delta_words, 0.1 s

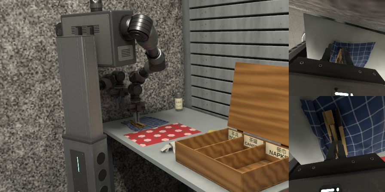R -83 608 2103, 0 100 0, 87 0 49, 8. L -192 528 2200, 0 100 0, 87 0 49, 30. Base. Camera 639, -1 21 98, 100 6 0

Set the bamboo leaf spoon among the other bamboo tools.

R down 2 close 8 L right 0 tipaway 0 B500500500
